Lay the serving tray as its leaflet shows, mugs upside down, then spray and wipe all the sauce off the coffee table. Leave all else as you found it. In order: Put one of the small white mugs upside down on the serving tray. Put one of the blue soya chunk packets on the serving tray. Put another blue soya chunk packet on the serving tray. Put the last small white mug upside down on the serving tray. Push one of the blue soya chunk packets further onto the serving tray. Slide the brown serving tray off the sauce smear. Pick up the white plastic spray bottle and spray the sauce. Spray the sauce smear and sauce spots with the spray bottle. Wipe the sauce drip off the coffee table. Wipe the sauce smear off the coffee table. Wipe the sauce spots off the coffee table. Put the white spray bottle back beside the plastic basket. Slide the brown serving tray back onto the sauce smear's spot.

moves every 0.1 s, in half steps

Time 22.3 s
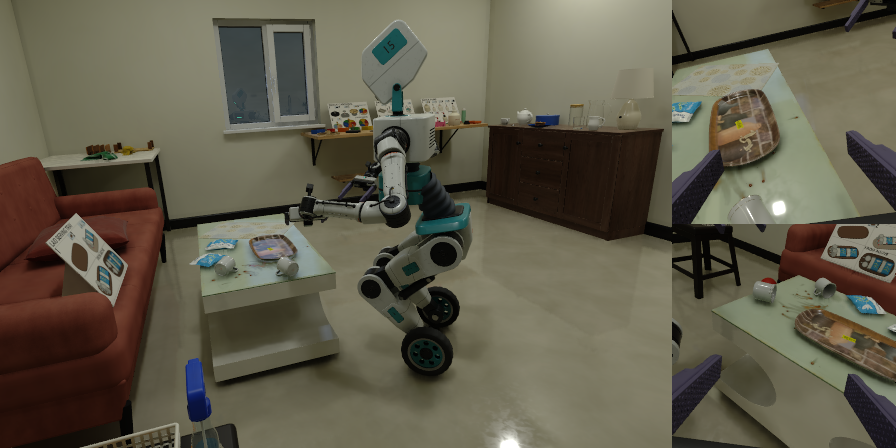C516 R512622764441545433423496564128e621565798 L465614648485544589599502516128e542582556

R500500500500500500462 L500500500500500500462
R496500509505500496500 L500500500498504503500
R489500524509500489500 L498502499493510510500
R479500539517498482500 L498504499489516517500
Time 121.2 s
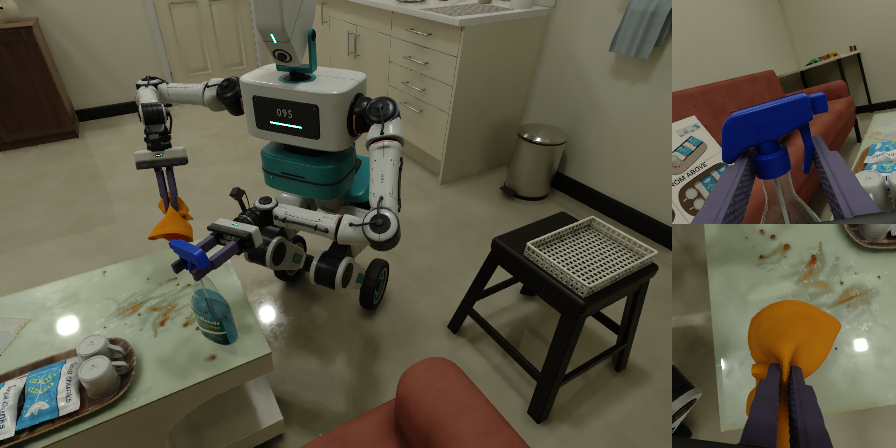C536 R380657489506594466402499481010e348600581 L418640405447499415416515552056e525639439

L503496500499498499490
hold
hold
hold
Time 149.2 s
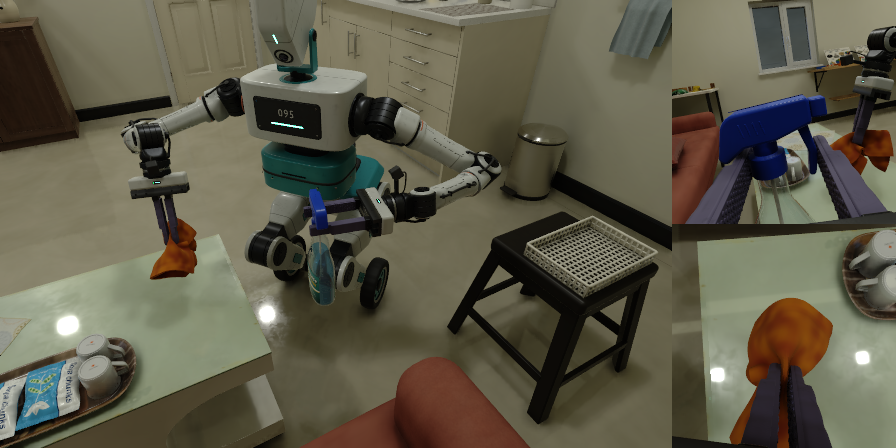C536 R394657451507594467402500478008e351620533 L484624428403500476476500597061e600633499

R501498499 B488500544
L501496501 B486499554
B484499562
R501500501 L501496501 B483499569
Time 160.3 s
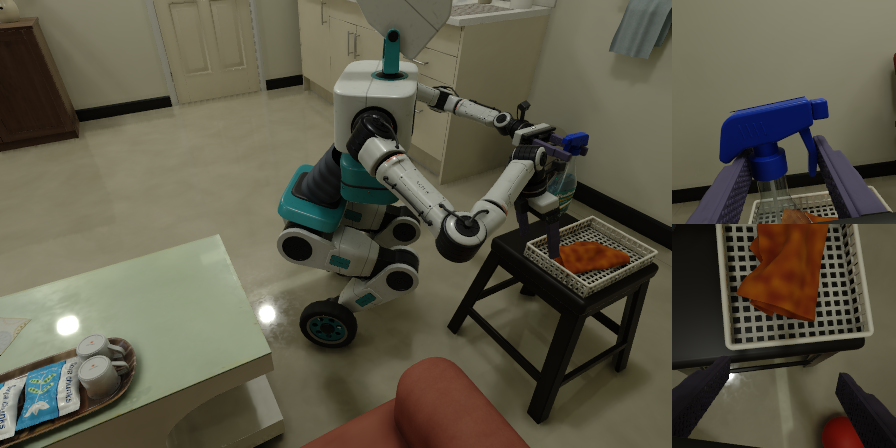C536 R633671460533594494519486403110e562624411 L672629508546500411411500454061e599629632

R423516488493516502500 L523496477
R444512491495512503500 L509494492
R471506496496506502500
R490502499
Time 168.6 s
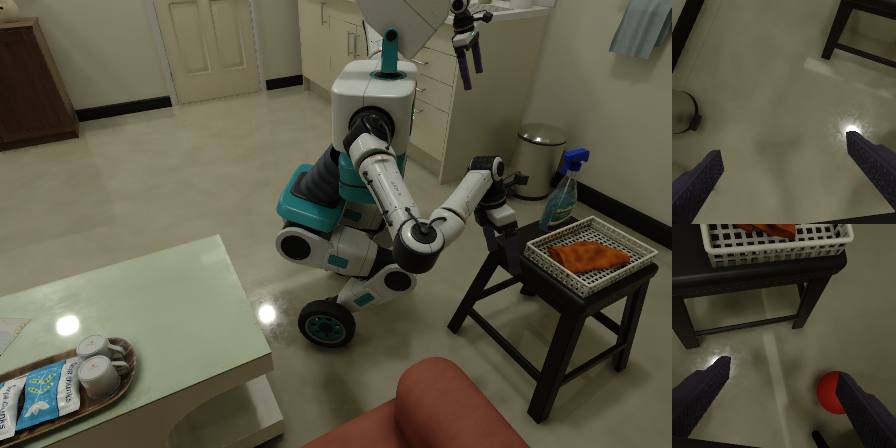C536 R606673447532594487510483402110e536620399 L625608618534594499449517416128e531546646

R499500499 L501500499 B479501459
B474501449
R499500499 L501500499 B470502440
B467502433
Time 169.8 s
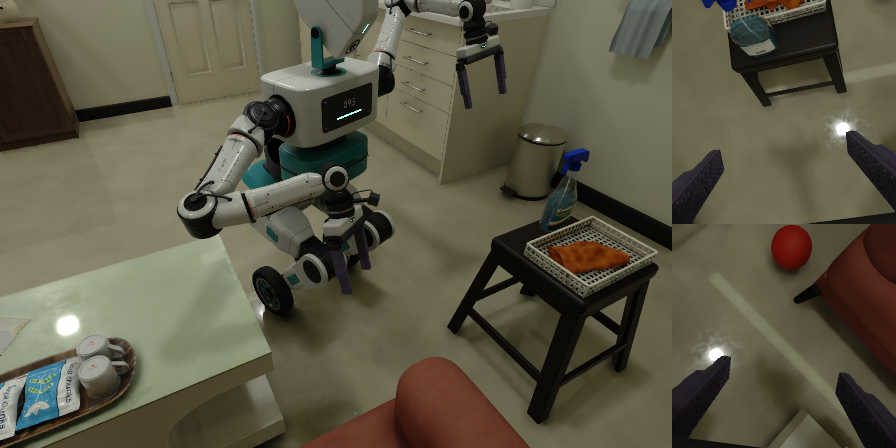C536 R507673432520594472455483413110e422619432 L618608564528594480411517458128e556546639

B480501458
L500500500 B485501469
R501500501 L500500503 B490500481
R503500500 L500500503 B497500492
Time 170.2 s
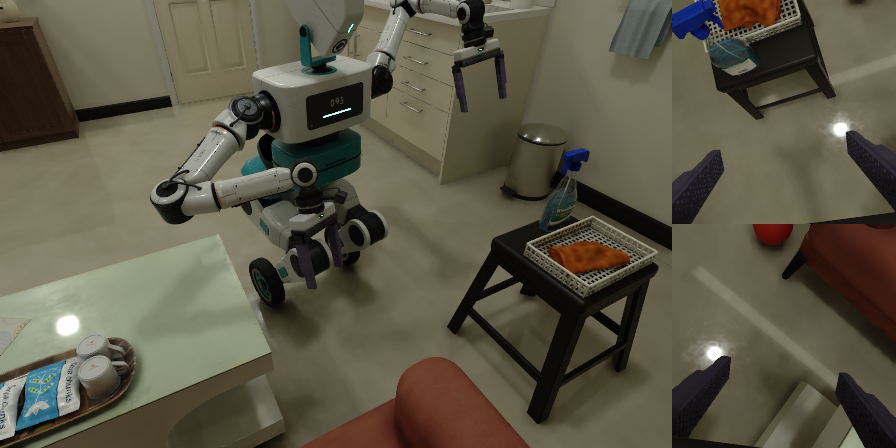C536 R491673436517594470446483418110e406619443 L614608556526594477407517467128e560546637

B506500493
L501502501 B517500485
B528499474
L500500497 B538498463
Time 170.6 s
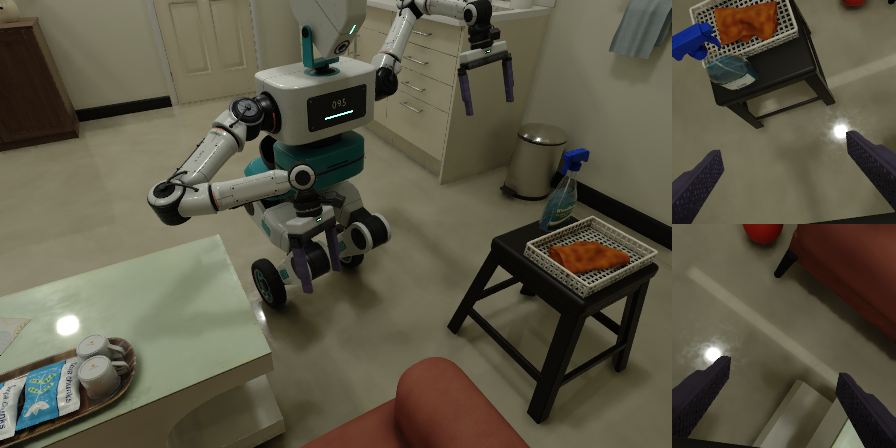C536 R489673430515594469442483420110e405620441 L618608545525594476406517471128e567546628

L501500496 B546498454
R497502500 B553498447
B559497442
B564496437
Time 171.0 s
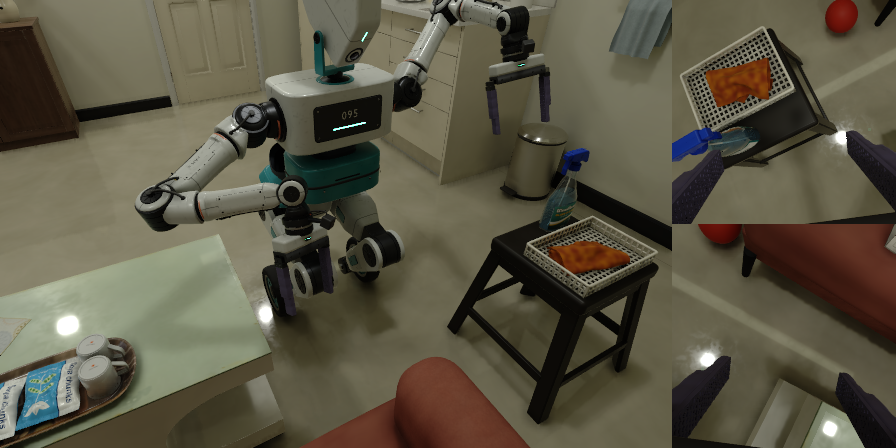C536 R482673411510594467431483430110e400619435 L627608504520594473402517486128e590546594

L499500499 B566496435
B566496434
B564496436
B561496439
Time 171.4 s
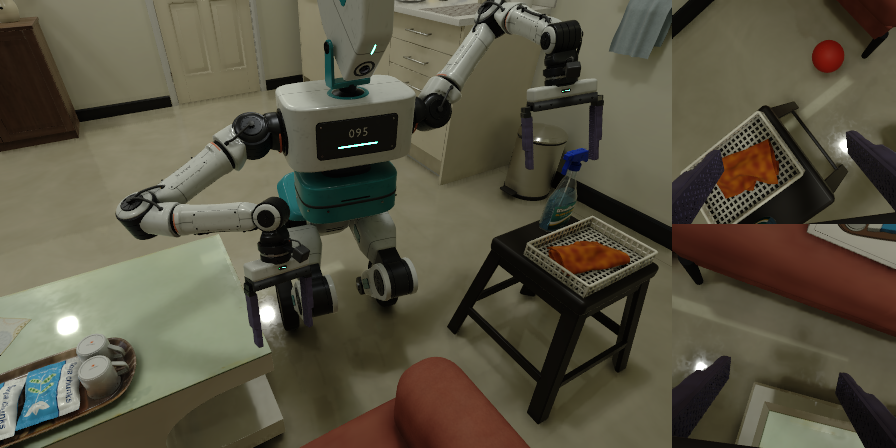C536 R468673388503594466418483445110e393619428 L628608451515594469402517506128e610546546

L500500500 B556497445
B550498451
B541498459
B532499468
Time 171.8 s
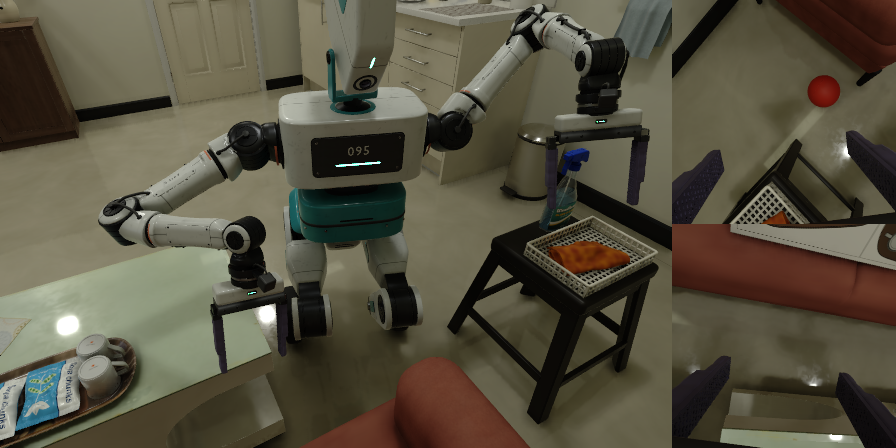C536 R454673373498594466411483458110e386619424 L623608410510594468404517520128e619546507

R500498500 L500498503 B522500478
R501498499 B511500489
R503498500 L502500504
hold
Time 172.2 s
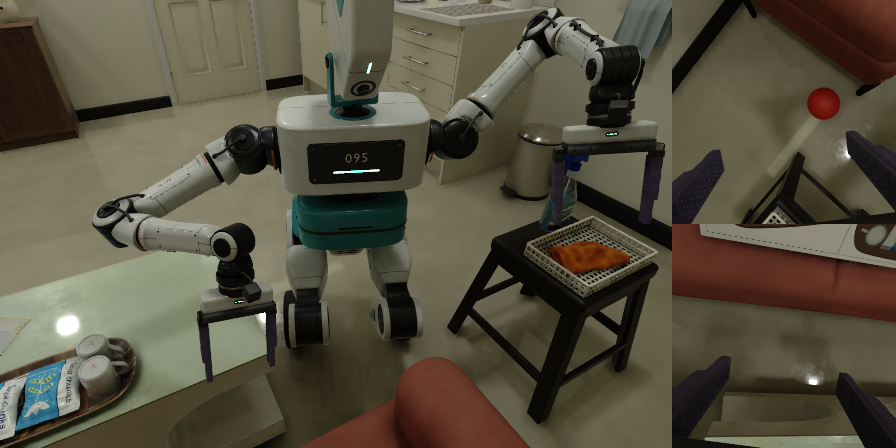C536 R450673369497594466409483462110e385620423 L620608400508594467405517524128e620546497

hold
hold
R496500499
R477504493
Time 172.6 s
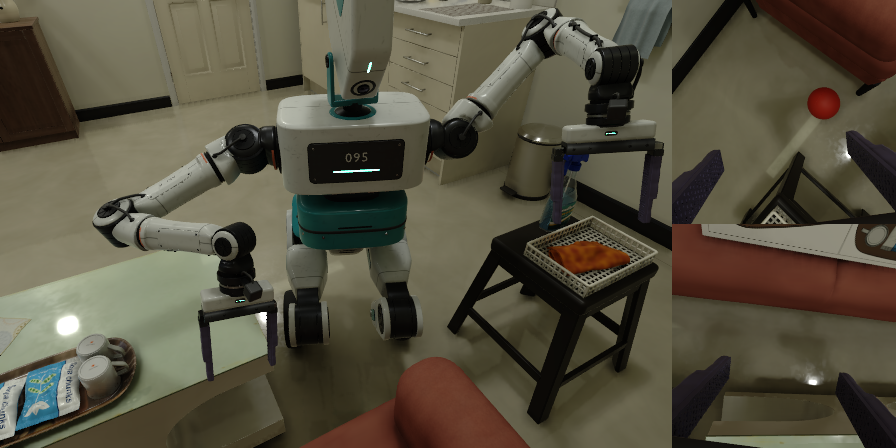C536 R450673369497594466409483462110e385619423 L620608400508594467405517524128e620546498

R452508487501500499500
R429512480501498496500
R412516476502498494500
R403516473502498494500
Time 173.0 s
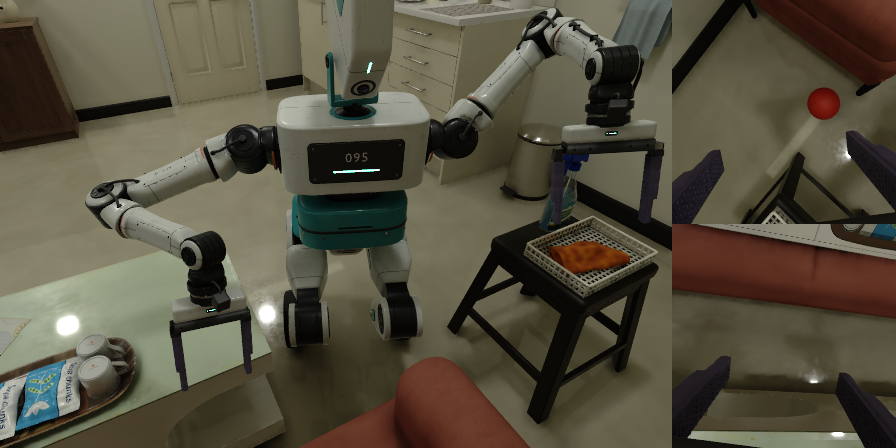C536 R436675365499594467409486461110e377613434 L620608400508594467405517524128e620546498

R403516473501498496500
R403516473501498496500
R405516472501498496500
R405516475501498496500
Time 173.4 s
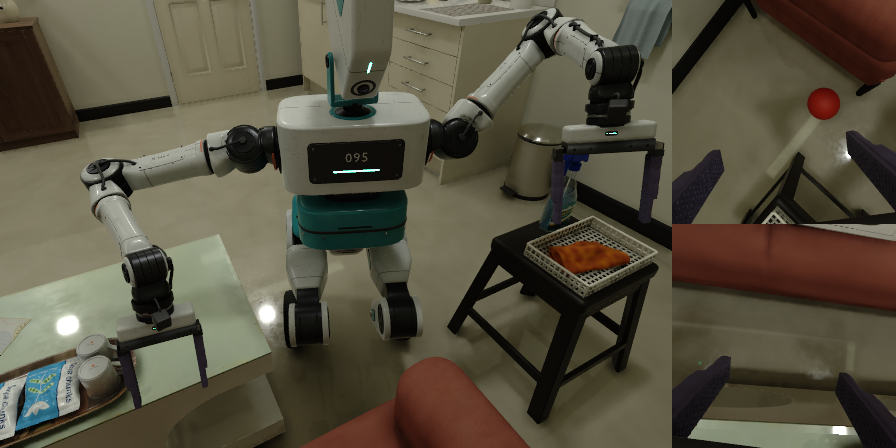C536 R415679359504595469409490459110e373605444 L620608400508594467405517524128e620546498

R405516475501498496500
R403516473501498496500
R403516473
R406516473500498497500
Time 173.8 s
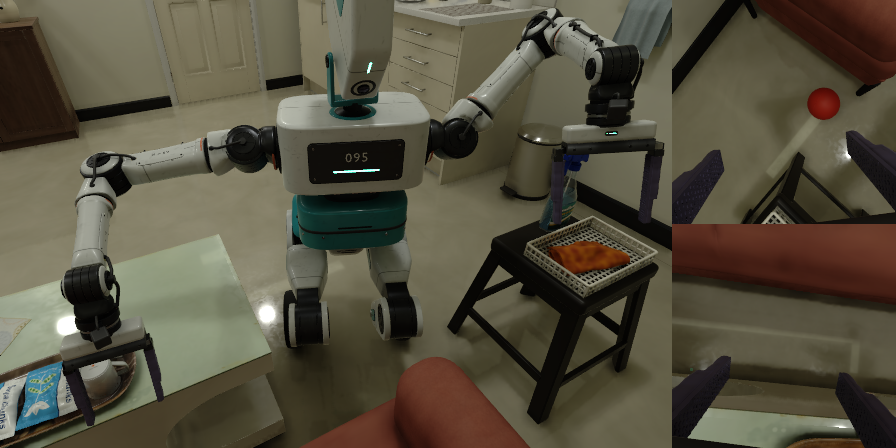C536 R393683354507595470410493458110e372604446 L620608400508594467405517524128e620546498

R406516473501498496500
R403516473503498497500
R403516473503498497500
R405516472500498497500
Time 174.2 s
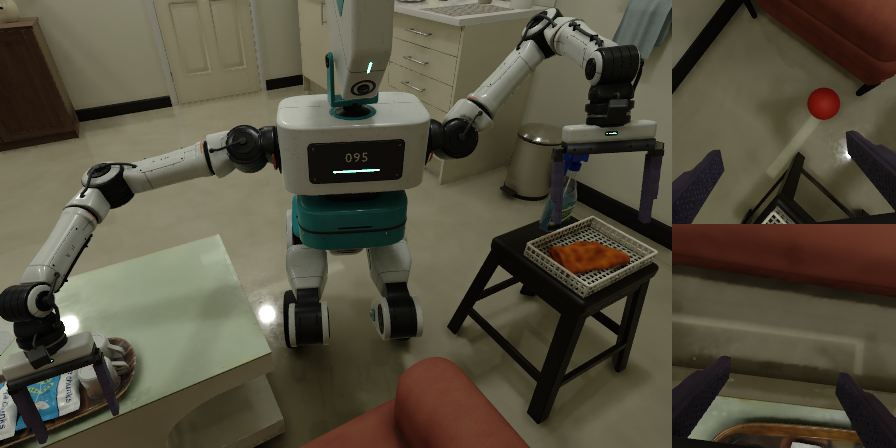C536 R373686348512595472410498456110e374609441 L620608400508594467405517524128e620546498

R409516473500498497500
R425514479
R447510485501500501500
R470504492501500501500
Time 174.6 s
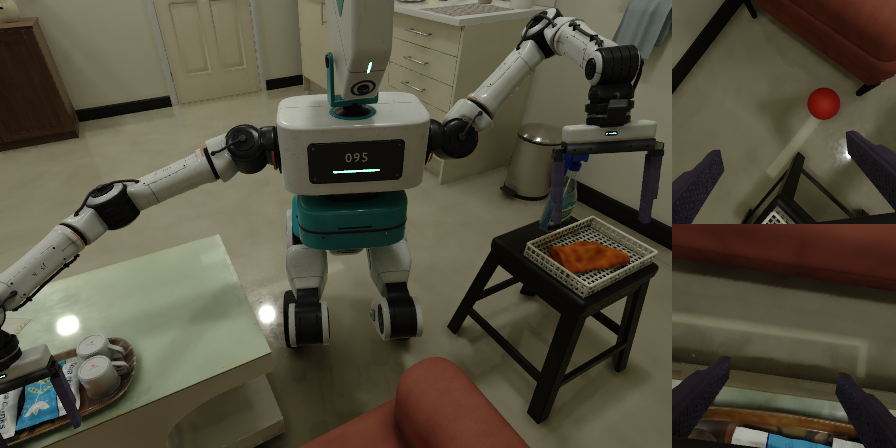C536 R357689344515595472411501455110e379615430 L620608400508594467405517524128e620546498

hold
hold
hold
R495522506
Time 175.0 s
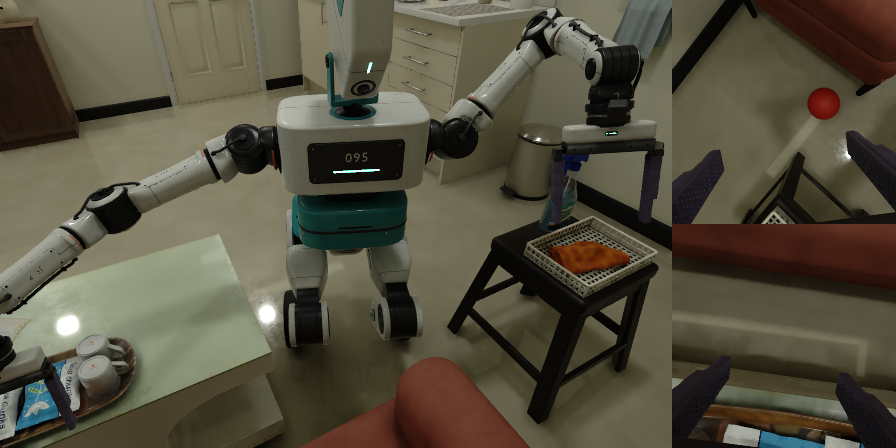C536 R355689344514595473411501455110e380615428 L620608400508594467405517524128e620546498

R492544512
R492554515
R492550515499500501500
R490534518
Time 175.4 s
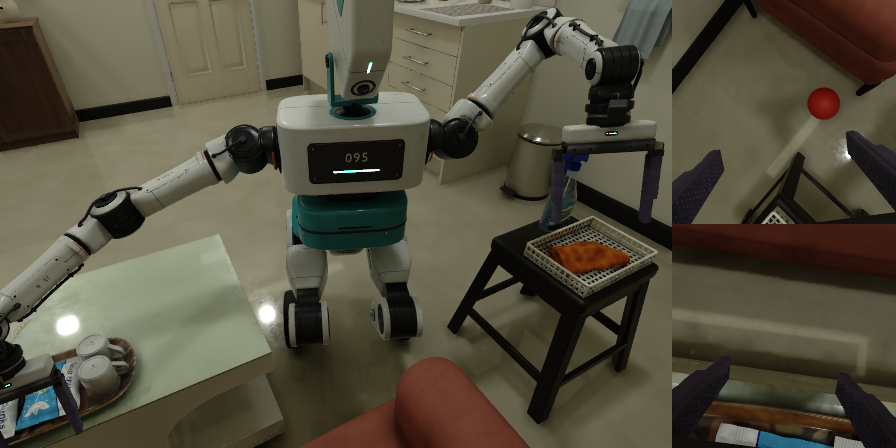C536 R354700347514595472411500455110e381618429 L620608400508594467405517524128e620546498

R490516520
R490504523
R493502526
R495498530
